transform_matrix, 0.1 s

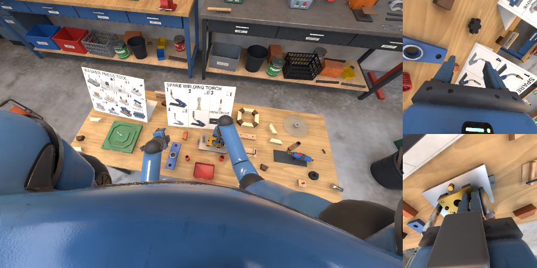R 476 -43 64, 0 0 -100, -22 -97 0, 9. L 421 282 137, 63 12 -77, 71 31 63, 65. Base. Camera 91 11 923, 43 7 -90, 17 -99 0
right matrix: 0.975 -0.223 -0.002 0.476 -0.223 -0.975 0.004 -0.043 -0.003 -0.004 -1.000 0.064; gripper: 0.009
left matrix: -0.320 0.709 0.629 0.421 0.941 0.315 0.124 0.282 -0.110 0.631 -0.768 0.137; gripper: 0.065
base: 0.000 0.000 0.000

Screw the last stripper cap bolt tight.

right matrix: 0.977 -0.214 0.005 0.476 -0.214 -0.977 0.005 -0.043 0.004 -0.006 -1.000 0.064; gripper: 0.024
left matrix: -0.318 0.708 0.630 0.421 0.942 0.313 0.122 0.282 -0.111 0.632 -0.767 0.137
